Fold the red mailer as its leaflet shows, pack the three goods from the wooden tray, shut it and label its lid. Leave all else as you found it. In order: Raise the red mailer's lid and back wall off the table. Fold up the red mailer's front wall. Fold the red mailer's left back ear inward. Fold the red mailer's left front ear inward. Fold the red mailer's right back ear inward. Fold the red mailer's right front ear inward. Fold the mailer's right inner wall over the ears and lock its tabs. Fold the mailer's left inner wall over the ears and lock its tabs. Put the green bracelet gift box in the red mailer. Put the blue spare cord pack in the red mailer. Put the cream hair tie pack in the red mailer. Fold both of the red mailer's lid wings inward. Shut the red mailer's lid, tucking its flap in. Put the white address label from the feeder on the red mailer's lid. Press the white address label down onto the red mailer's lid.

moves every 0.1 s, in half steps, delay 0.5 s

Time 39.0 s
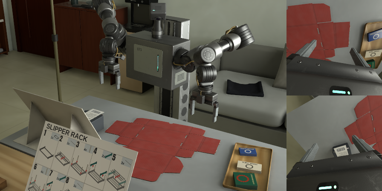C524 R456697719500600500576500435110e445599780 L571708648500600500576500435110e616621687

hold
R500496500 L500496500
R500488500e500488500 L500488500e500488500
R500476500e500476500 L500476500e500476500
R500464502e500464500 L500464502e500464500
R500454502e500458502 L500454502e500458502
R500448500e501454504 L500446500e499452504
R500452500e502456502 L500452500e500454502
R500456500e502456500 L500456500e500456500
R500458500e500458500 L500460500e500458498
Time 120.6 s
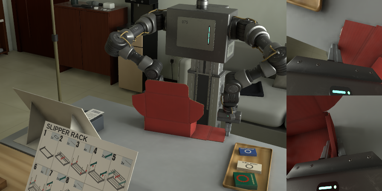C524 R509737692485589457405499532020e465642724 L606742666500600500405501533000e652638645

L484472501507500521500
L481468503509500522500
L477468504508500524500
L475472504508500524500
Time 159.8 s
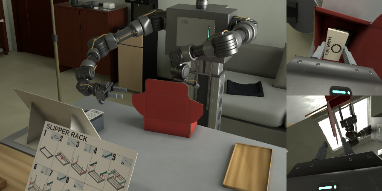C524 R478693683594500466534485593045e437658769 L545718686500600500466500406054e590623655

hold
L497526491
L495552483
L497566483
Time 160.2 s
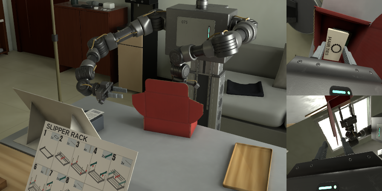C524 R478693683594500466534485593045e437658769 L545718686500600500466500406054e590623655

L498562489
L500550498
L500536500
L500522502
L500514500500500500514
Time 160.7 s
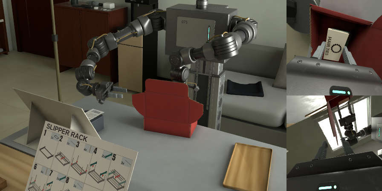C524 R478693683594500466534485593045e437658769 L545723684500600500466500406054e590626655

L500508500
hold
hold
L502496500
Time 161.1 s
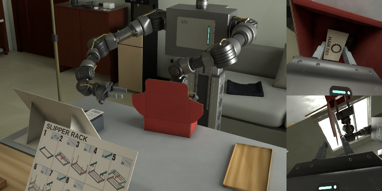C524 R478693683594500466534485593045e437658769 L544733683500600500466500406054e590635655

L502476498
L502450500e505458493
L505414505e508432491
L519394509502500502497e527418482
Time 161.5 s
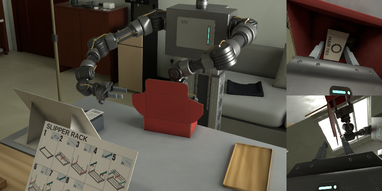C524 R478693683594500466534485593045e437658769 L544735683500600500466500406068e590636656

L553408497509498520500
L588440484518496537500
L610464473523496548497
L612472472523496548500e768534471
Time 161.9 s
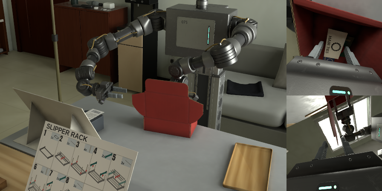C524 R478693683594500466534485593045e437658769 L545731683500600500466500406068e590632655

Re502502500 L604474470524496551497e776534512
L592472468524496551500
L575470460529496559497
L559468447533494570500
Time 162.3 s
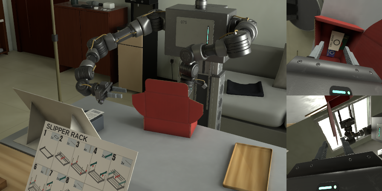C524 R477693684594500466534485593045e437658769 L554713683487599505467500406065e610622647

L542466428535492581497
L524466415537492585500
L501474409534492578497e507560517
L477484403531494570500e461580490
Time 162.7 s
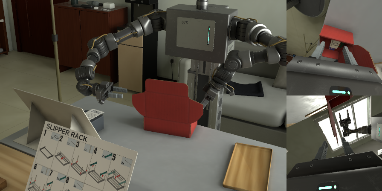C524 R478693683594500466534485593045e437659769 L577706676449584521469505405056e676631652

L470492422524496554497e446582483
L479500452517498535500e459568493
L489500478509498518500
hold
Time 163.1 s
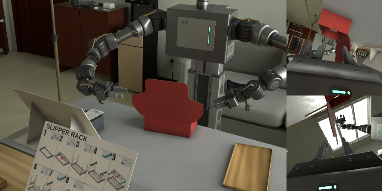C524 R478692683594500466534485593045e437659769 L584700663416544533469511406053e695639665

hold
hold
L498500500
hold
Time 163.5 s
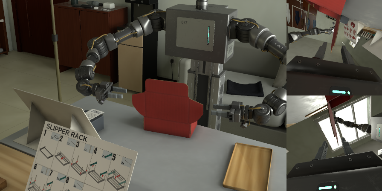C524 R478693683594500466534485593045e437658769 L581697647406503534467513407047e687653663

hold
hold
L498500502
hold
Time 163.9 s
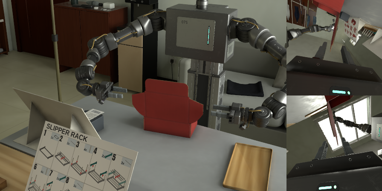C524 R478693683594500466534485593045e437658768 L580697647406500534467514407047e686655663

hold
R509500497500498500495 L493500503500500500493
R545508483498496500500 L461500518500496500500
R580516470496496499490 L426498531498492500488
R577516472 L426500531
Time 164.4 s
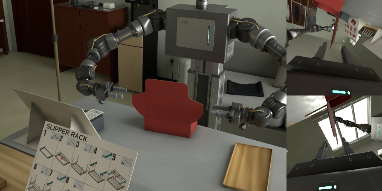C524 R478693683594500466534485593045e437658768 L580697647406500534467514407047e686655663

R550506482500500502465 L450500518500498500465
R521500493500500502500 L478500509
R508498499
hold
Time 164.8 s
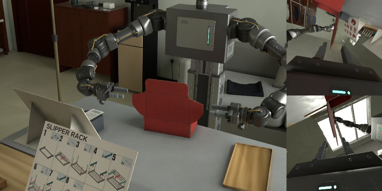C524 R481693682594500467533485593040e438659767 L577697648405500533468514406040e685655663

hold
hold
R500500502500504500500 L500500502500496498500
R505500509502524502500 L501498506498480498500
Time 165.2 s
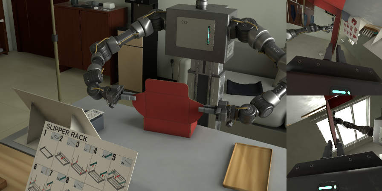C524 R493695678595500468532486594003e441663764 L566697652405500530470514406003e680658661

R511500518503550507500e481548631 L501498516497462495500
R518498527502572511500 L499496528497438493500e549506534
R524498528502584511500 L496494536497422491500
R529498521505586509500 L490494535497416491500
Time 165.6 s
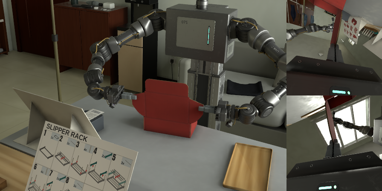C524 R493695678594500467532486594002e441664765 L566697652404500529471514405002e680658661

R532496517505584509500 L487492532497418491500
R531496511503576509500 L483494528499426494500
R527498506503564507500 L480496523499436494500
R524498504501554506500 L481498519499444496500e373680631
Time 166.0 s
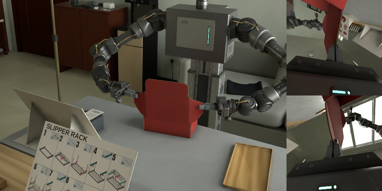C524 R496694682570506429571489569002e439673794 L566697657401506489511511401002e689660668

R510502502500518502500 L493502507500480500500e461578575
R494502497497472495500 L505500495503526507500e575434462
R483502491495442493500 L511498480503558509500
R480508487499430492500 L512506474505570509500
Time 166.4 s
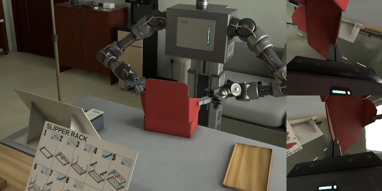C524 R500693685526511404596493525002e446683805 L564696662418511443557507418002e682681676

R479506491499426492520 L512506478505574509520
R482502501501444494500 L514502490507556507500
R478500511501466496526 L523500496506534503528
R457498525501466496500 L550500494503534505500
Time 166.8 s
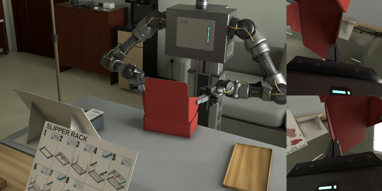C524 R500693685524510403597493523002e452691805 L564695662420510441560507420002e674696687

R436496530499454496525 L572498483501548506537
R444492497497446493500 L544494465503556509500
R471490455497442491500e499454346 L495490446503558509500
R491488430497444491500e517442310 L461488439503554507500
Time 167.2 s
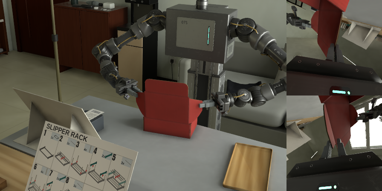C524 R496694683563507423577488562026e440675799 L567697658402507480521512403011e691666672

R505490430496464497500 L453492452501536504500
R525494445498484500500 L449496476
R539506472 L455498505
R540514492 L463496518500500500500
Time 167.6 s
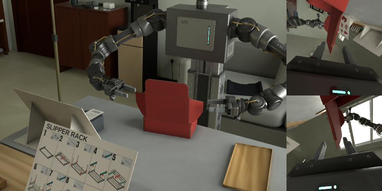C524 R486693686585503447553486584056e437668791 L577695654401502513487513402056e696656671

R538514506 L473498528
R536504514 L482498534
R538496518 L484496538
R544494517 L479494539e496498497
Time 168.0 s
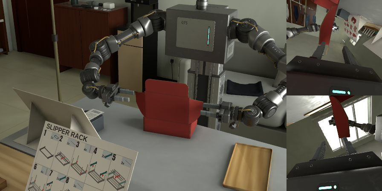C524 R489692673594500467533486593056e442661760 L566694645406500534467513407056e678660660

R545496507 L470496536
R545498495 L461498526
R547500485 L454500521
R550500482500502500486 L450498518500500500486
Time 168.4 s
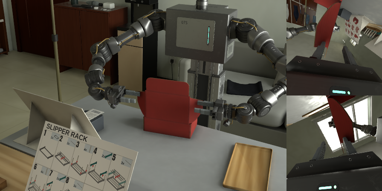C524 R495694675594500466533486593056e442664763 L562694650406500534466514407056e678661660

R556498483 L448498522
R559498483500500500473 L445498526500498500473
R556500481 L446500524
R552500478500500500485 L446500518500500500490
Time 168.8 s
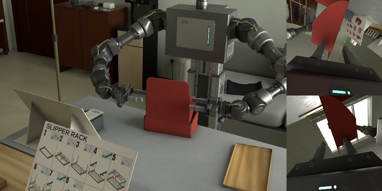C524 R505694675594500467533486593056e443667764 L554694657406500534466514407056e674662659

R539502482 L456500509500500500472
R522502487 L469500501
R508500491 L484502499
L490500500
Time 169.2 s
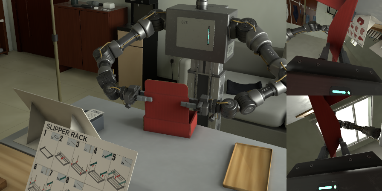C524 R515693672594500467533486593029e446670762 L545693661406500534467514407028e669665658

R500498500
R487498506500500500497 L491500503
R469498513
R455498517498500500483
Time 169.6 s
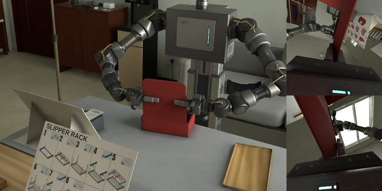C524 R521694669594500466533486593018e449672758 L538693662406499534466514407010e662667657

R460500512
L510500491500498500510
L522502489
R480502501 L532500489500498500516
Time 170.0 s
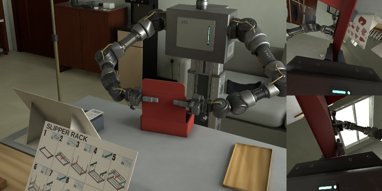C524 R519694670594500466533486593016e449672758 L537694663406499534466514407010e661668657

L553498486e544480505
L577498476500498500504e562472508
L599494463
L604484458498500498470
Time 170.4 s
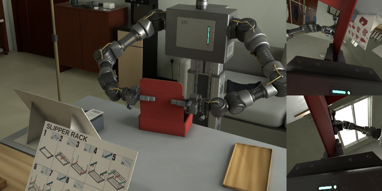C524 R514693671594500467533486593011e447670760 L536694663406500534466514407020e660668657

L562458455487506480500
L509434455473510457500
L470422459461512443500
L457428467460512437500
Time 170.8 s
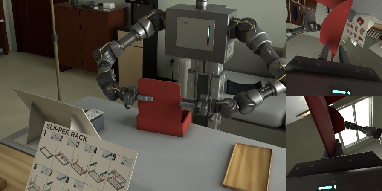C524 R513693671594500466533486593011e447670760 L548693660406500533467514407030e668664658

L439444488469512442500e397378447
L420462507480508450500e374398455
L405482525489506458500e359420467
L399492534490504462500
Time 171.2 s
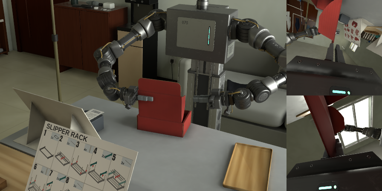C524 R513693671594500466533486593011e447670760 L558684650409522536465509407000e678650656

L397496538492504464500
L399496538492504464500
L407496536491504466500
L418496533493504470500
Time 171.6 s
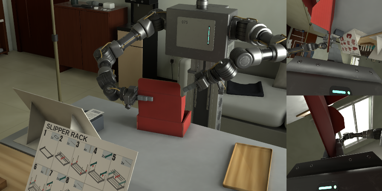C524 R513693671594500466533487593011e447670760 L545674649428560534461505408000e659626646

L442498523495502481500
L467500513496502489500
L487500504499500496500
hold
